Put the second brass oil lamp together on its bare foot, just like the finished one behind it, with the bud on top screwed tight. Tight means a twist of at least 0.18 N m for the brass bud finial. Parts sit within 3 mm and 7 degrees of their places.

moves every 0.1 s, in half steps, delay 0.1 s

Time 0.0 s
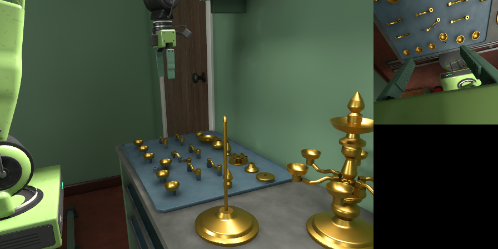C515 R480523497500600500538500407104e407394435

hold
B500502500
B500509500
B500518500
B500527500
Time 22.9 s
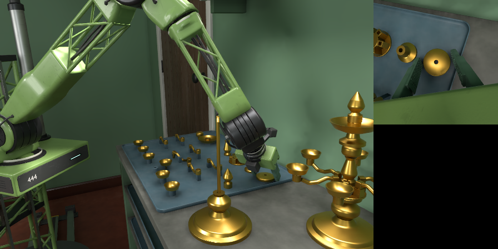C515 R558601460538579549579500439063e470458452

R500498500500500500480
R500500500
hold
hold
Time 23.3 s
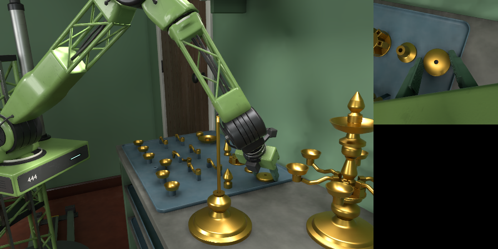C515 R558601460538579549579500439054e470458452

hold
hold
R500488500
R497470497
R493442489500504500500
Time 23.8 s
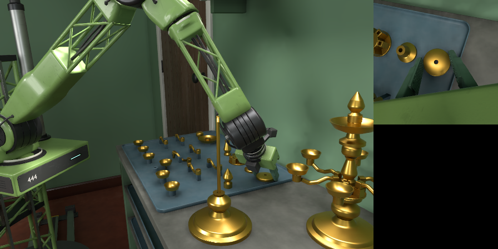C515 R558601460538579549579500439054e469457452

R487420481500508500500
R477410465500512500500
R467410450500518500500
R461414442500522500500
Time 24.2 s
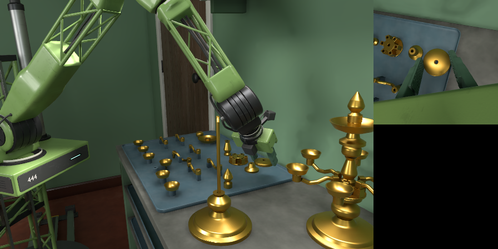C515 R555585456541579546575500434054e460446453

R458414440500524500500
R459416436500524500500
R457420434500524500500
R457420434500526500500
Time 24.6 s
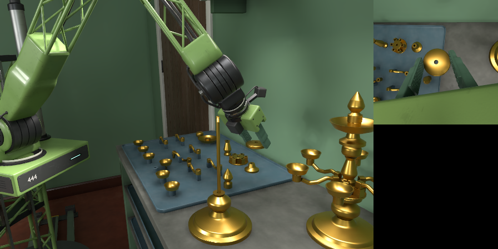C515 R546567443548579538563500422054e443432451

R457420434500526500500
R457420432500526500500
R456422430500526500500
R454426431500526500500
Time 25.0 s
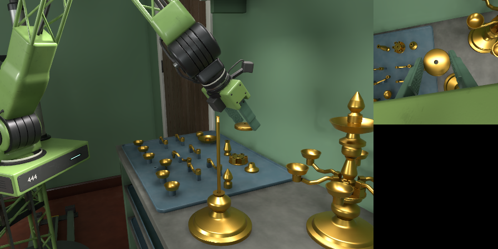C515 R536549428555579528546500411054e427421451

R452432431500526500500
R456444437500524500500
R461460442500520500500
R464486445500514500500
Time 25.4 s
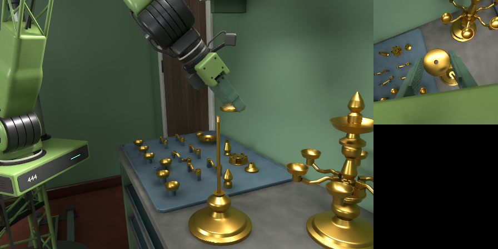C515 R526534413560578517528500404054e412413451

R463502449
R472508462498502500500
R484506477
R493504489
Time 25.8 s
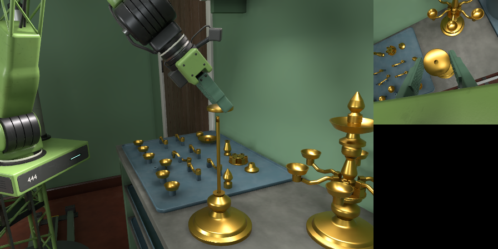C515 R518533402561578513522500402054e408412448

R497500497
hold
hold
R500506500
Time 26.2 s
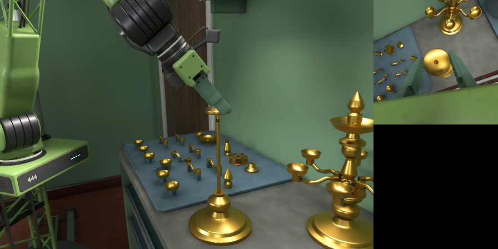C515 R518534401560579513522499402054e407412448

R498512500
R498514500
R498512500
R500510502
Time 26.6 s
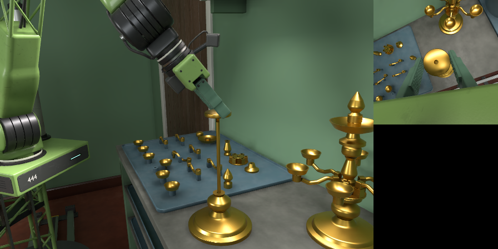C515 R517536401560579513522499402054e408413447

hold
hold
R500498500
R500500500
R500510500
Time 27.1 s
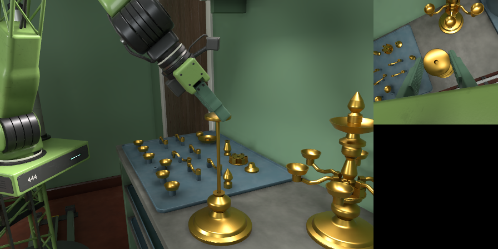C515 R518538401560579513522499402054e409413446

R500526500
R500550500
R502576500
R500584500
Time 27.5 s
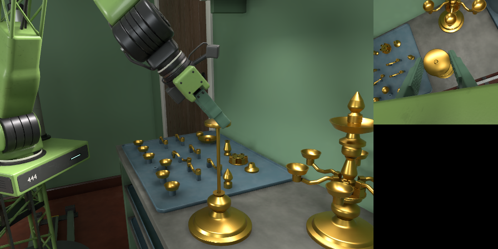C515 R517543401560579513522499402054e412415444

R500586502
R500584500
R500582500
R500574500
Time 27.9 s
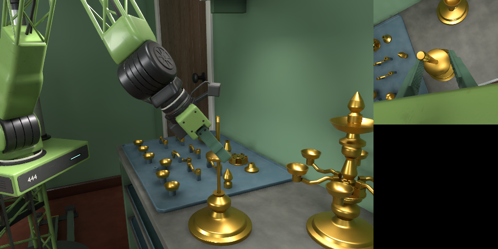C515 R518562401560579513522499402054e421423437

R500564500
R498550500
R498540500
R500526500
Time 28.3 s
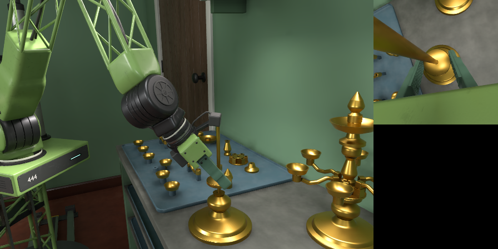C515 R518577401560579513522500402054e429430431

R500514500
hold
hold
hold
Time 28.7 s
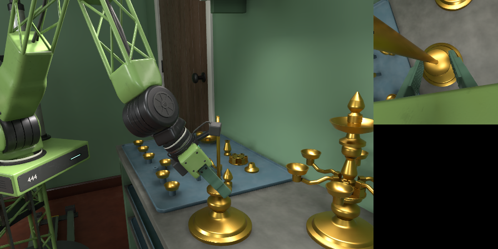C515 R518581401560579513522499402054e431433430

R500500500502500500515
hold
R500500500500500500500
R500500502
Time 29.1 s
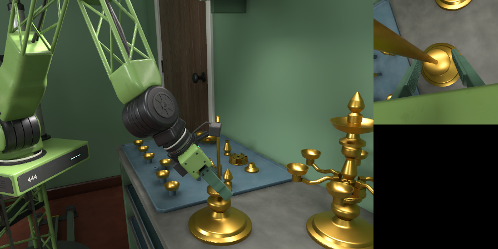C515 R518581401560578514522500402069e431433430

R498500500
R491492498
R481480497
R461464493
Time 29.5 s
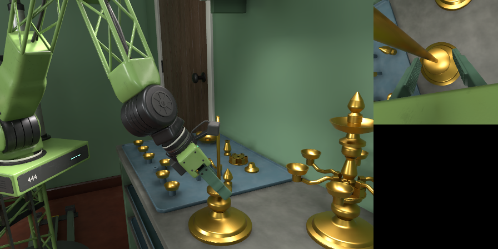C515 R516580401560579513522500402069e430432430

R449458494500500500504
R451462512500496500500
R464476540500492500500
R481488573500488500500
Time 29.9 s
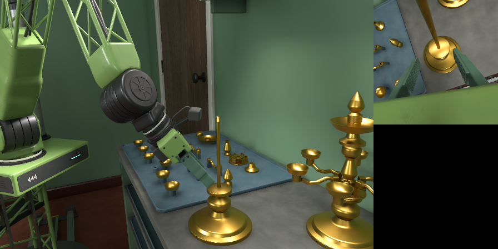C515 R507572403560578514524500403073e421425432

R493496598500482500500
R508504609500480502500
R519508611500480502500
R527512611500478500500
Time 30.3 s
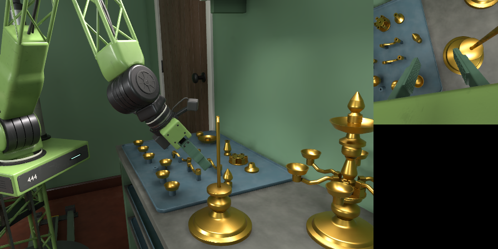C515 R506571424558579522536500407073e421421441

R531514608502478500500
R534518605502478500500
R538520604500478500500
R540520603500478500500
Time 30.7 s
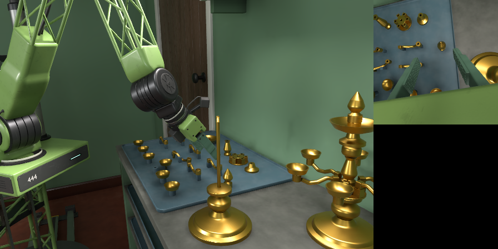C515 R513575447554579531550500414073e429423451

R538520604500480500500
R539520602500480500500
R543522599502478500500
R548524595502480500500
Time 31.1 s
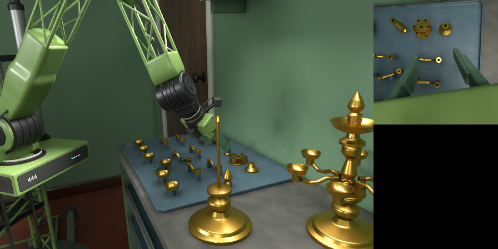C515 R521578467549579538562499421073e440426462

R552526592500480500500
R556530585500480500500
R561532572502482500500
R555532556502486500500
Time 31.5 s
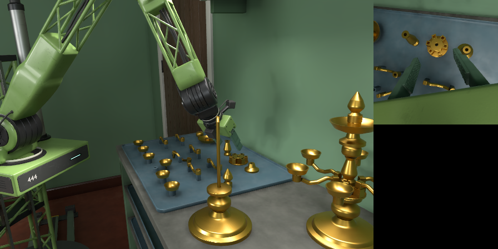C515 R534585489541579546574500433073e452433472

R545530540500490500500
R526526522
R511522510
hold
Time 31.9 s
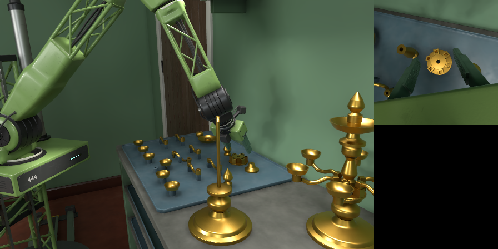C515 R542592497538579548578500438073e461441476

hold
hold
hold
R500512500500498500500
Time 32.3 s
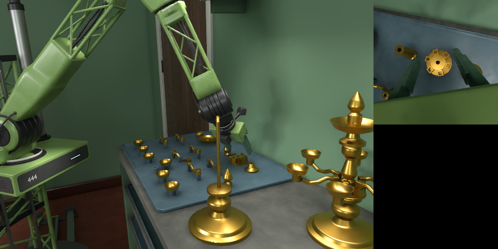C515 R543593497538579548578500438073e462442477

R500522500
R502530500
R500528498
R500522498
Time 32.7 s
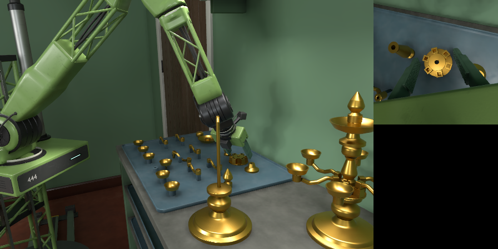C515 R543597497538579549579500439073e465445476

R500512500
hold
hold
R498500500500500500479
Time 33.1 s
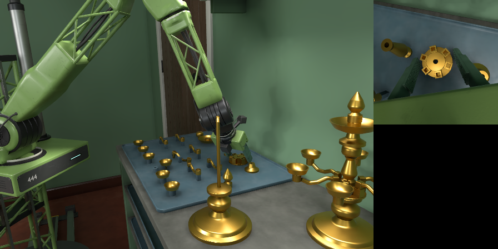C515 R543600497538579549579500439073e467447475

hold
R500500500
hold
hold
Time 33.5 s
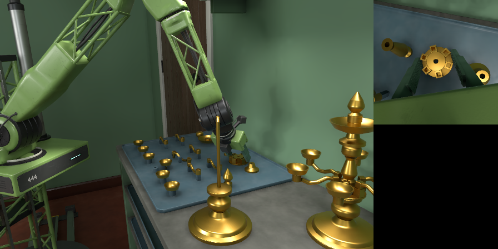C515 R542600497538579549579500439063e467447475

hold
R500488500
R499472496
R497450486500504500500
R495434472500510500500
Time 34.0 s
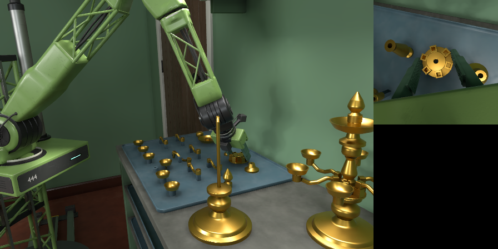C515 R542597497538579549579500439063e465445476

R488432451500518500500
R483438432500524498500
R480440418502528500500
R479438415502528500500
